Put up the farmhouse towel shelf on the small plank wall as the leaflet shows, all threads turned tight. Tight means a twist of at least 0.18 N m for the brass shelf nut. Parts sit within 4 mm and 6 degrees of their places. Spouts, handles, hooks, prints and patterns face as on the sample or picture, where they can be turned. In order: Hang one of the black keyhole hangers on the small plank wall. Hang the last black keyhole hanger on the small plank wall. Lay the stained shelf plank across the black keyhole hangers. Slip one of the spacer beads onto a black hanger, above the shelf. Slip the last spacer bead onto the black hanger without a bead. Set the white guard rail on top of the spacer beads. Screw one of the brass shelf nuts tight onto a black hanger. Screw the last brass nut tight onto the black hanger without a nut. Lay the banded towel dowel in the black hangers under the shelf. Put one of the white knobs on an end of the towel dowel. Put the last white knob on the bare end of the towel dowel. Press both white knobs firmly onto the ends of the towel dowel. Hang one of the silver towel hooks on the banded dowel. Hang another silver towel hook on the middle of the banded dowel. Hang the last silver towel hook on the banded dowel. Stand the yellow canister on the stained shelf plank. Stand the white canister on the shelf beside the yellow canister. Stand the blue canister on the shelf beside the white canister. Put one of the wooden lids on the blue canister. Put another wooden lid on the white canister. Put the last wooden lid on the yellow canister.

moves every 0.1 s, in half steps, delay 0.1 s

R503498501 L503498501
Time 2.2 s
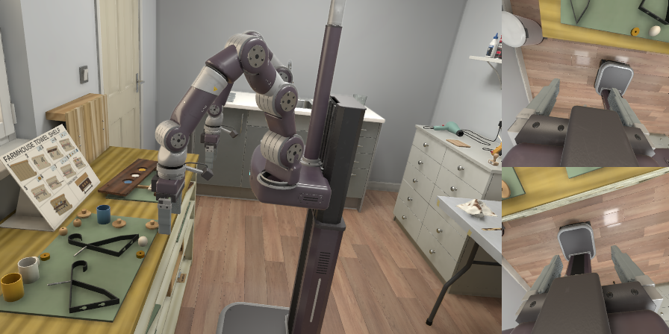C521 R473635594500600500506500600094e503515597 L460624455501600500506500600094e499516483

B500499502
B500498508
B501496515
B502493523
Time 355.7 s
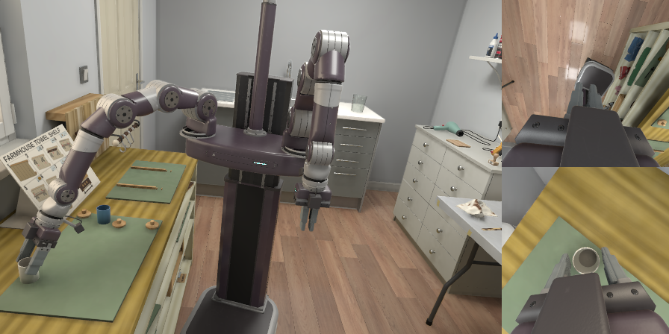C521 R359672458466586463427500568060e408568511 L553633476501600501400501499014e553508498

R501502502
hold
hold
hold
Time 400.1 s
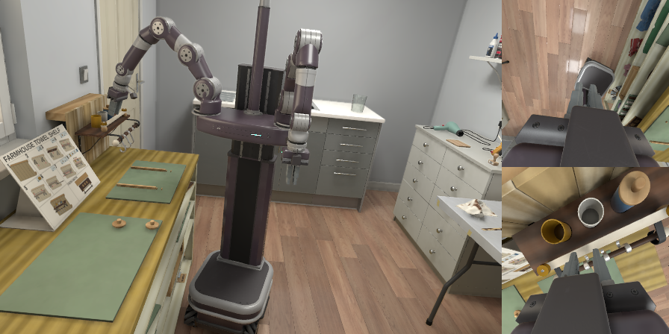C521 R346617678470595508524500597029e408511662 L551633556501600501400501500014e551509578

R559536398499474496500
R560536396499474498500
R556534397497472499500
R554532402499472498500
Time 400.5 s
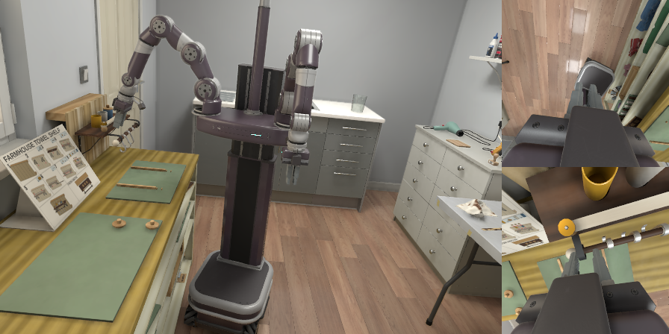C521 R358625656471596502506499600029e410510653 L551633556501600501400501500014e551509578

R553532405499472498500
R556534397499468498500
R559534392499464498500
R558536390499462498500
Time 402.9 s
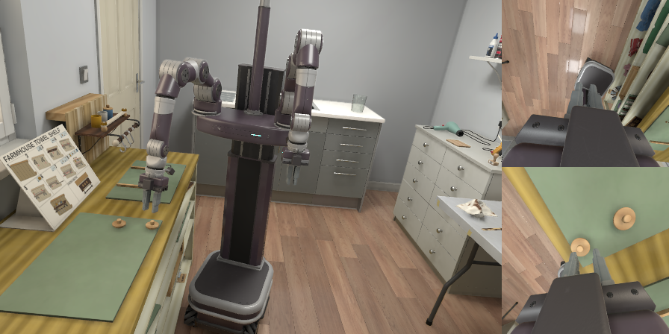C521 R425666542493598480405500531029e437546579 L551633556501600501400501500014e551508578

hold
R502498499500500500500
hold
hold
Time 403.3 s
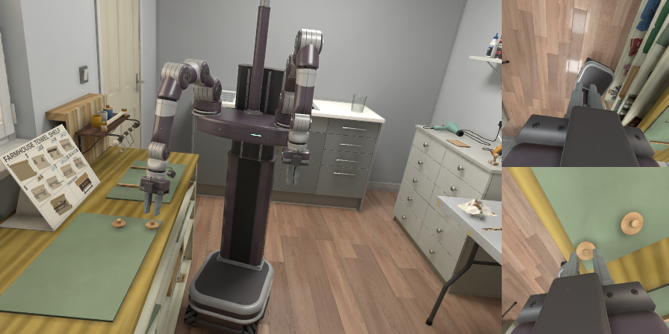C521 R426667539493598480405500530029e438548578 L551633556501600501400501500014e551508578

R501516504
R502534506500498500500
R502540506
R501534502
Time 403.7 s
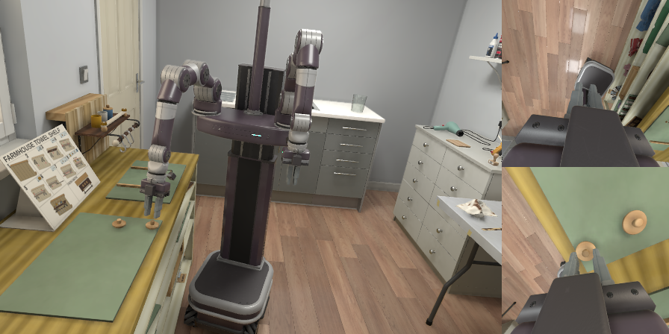C521 R427671539493598480404500529029e438551578 L551633556501600501400500500014e551509578

R501524502
R501514502
R501508504
R501504502
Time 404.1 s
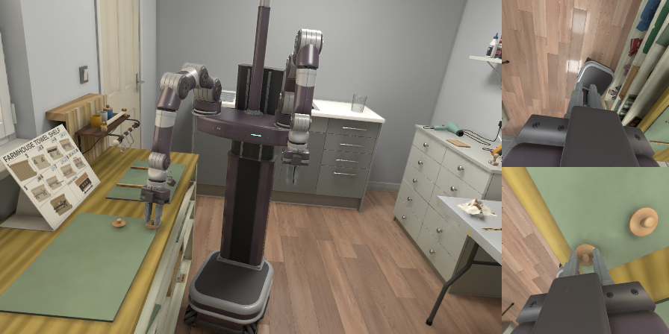C521 R427677539494598480404500529029e438557577 L551633556501600501400501500014e551508578

hold
hold
hold
R501498502500500500471
hold
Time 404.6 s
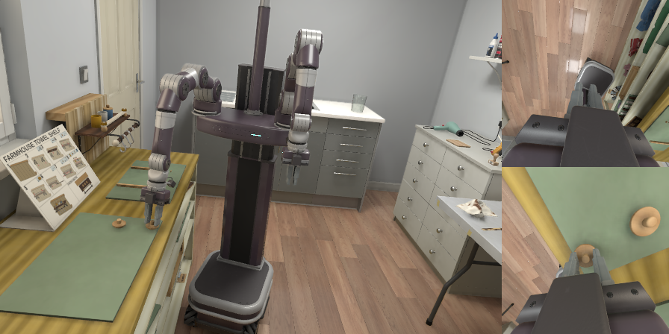C521 R427678539494598480404500529029e438557576 L551633556501600501400501500014e551509578

hold
hold
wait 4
R501492502
R501480502
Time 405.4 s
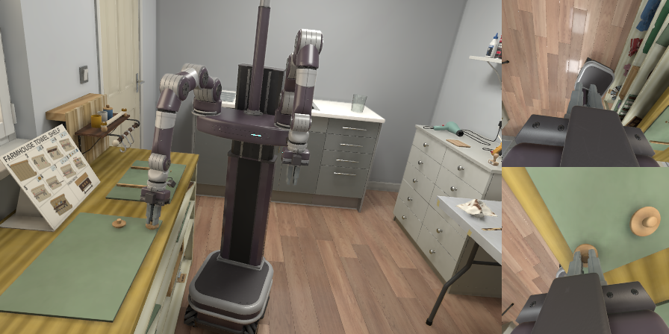C521 R427678539494598480404500529015e438557576 L551633556501600501400501500014e551508578

R497462509500502500500
R489446523500504500500
R475440544500510500500
R461442572500516500500e465432528 Le500500500
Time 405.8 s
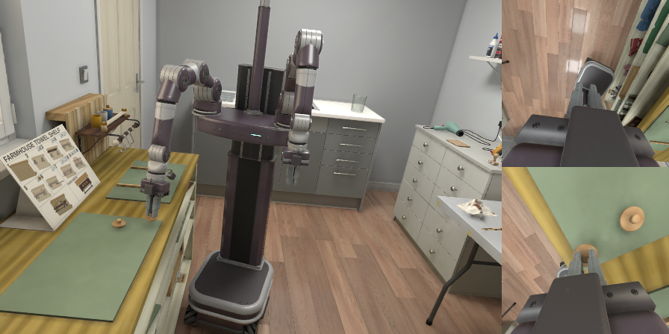C521 R425669543493598479405500531015e437550578 L551633556501600501400501500014e551509578

R452446590502522499500
R445446596502524499500
R444448599502526499500
R445448600502528499500
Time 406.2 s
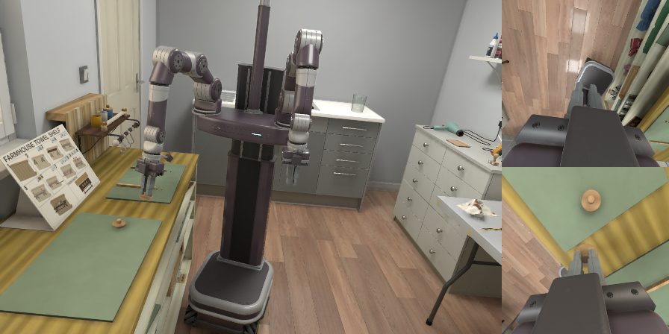C521 R415657561490598480411500546015e429535587 L551633556501600501400500500014e552509578

R445450600502530499500
R445448600501532502500
R447448600503534501500
R447448600502536499500
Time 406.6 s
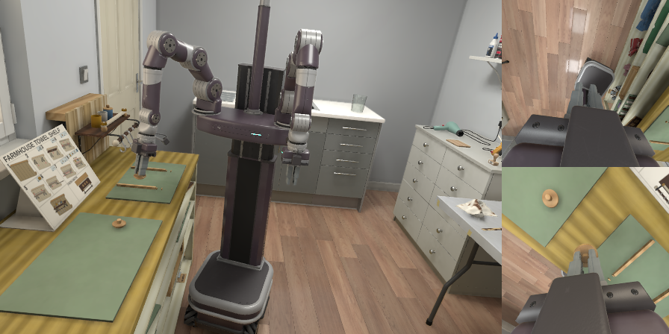C521 R403646583486598483424501565015e421523602 L551633556501600501400500500014e552509578

R447448600502538499500
R445448600503538501500
R445448600503538501500
R446446604502540499500
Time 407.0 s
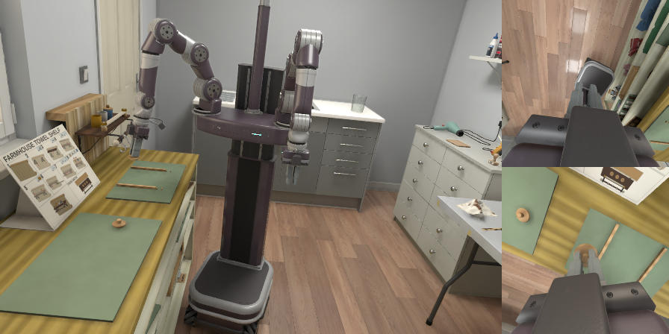C521 R391634603482598488445500583015e417513619 L551633556501600501400501500014e551509578

R447448606500540500500
R447448606500538500500
R445448609500538500500
R445450609502536499500
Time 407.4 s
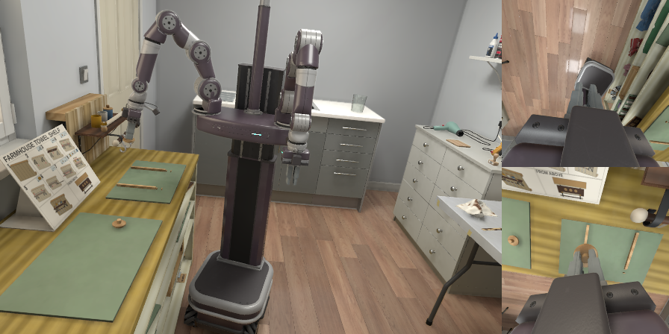C521 R380623624480598493470501596015e419505635 L551633556501600501400501500014e551509578

R444452605503534501500
R441456602503534501500
R440462598502530499500
R435468595502528499500
